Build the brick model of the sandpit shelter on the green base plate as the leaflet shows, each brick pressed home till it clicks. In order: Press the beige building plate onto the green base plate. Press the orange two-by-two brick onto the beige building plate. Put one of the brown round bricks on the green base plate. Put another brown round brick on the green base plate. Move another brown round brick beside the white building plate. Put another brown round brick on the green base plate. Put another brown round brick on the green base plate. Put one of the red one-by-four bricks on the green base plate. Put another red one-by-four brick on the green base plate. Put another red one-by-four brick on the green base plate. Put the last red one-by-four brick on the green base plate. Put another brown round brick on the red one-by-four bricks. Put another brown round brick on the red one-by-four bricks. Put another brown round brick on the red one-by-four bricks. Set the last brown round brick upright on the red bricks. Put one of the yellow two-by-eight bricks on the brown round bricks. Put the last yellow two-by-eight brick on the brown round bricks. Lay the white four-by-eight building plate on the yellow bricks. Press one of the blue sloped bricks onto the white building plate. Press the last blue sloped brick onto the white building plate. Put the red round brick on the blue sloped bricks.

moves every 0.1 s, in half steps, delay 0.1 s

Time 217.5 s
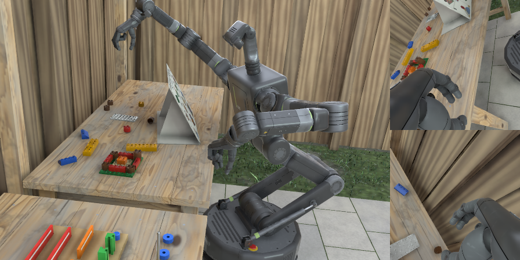C523 R422598715500600500408500460044t515517624i524576625m506577626r490540566l478539560e498590764 L534660539500600500554500416028t515475624i524432625m506432625r490460566l479461560e618607538

R480488533500504500500t500494500i500506501m500506500
R466496557500508500500i500505500
R455516573500510500500
R446538585500512500500
R444554586500510500500
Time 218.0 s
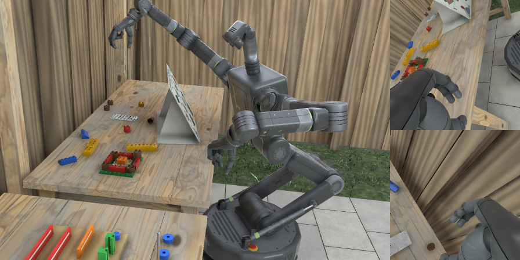C523 R416598725500600500406500465055t514512624i524582625m506582626r490540566l478539560e497591763 L534660539500600500554500416028t515475624i524432625m506432625r490460566l479461560e618607538

R448570584500510500500e494530513
R451578578501510502500
R457586569501510502500
R462594562501510502500
R468602552500508500500
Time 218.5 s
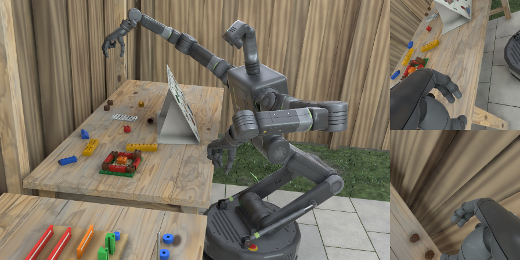C523 R403615744500600500404500473055t514512624i524582625m506582626r490540566l478539560e495599766 L534659540500600500554500416028t515475624i524432625m506432625r490460566l479461560e618607538

R473606544498506501500
R478610537498504501500e498546520
R483614534501504502500e502540520
R486616524
R491616520500502500500
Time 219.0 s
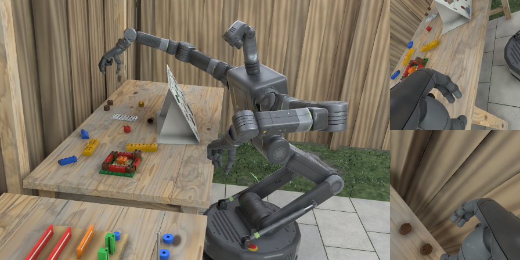C523 R396642754500600500403500478055t514512624i524582625m506582626r490540566l478539560e494610771 L534660540500600500554500416028t515475624i524432625m506432625r490460566l479461560e618607538

R494612513
R495598508498502501500
R499576503
R501556502
R501528502
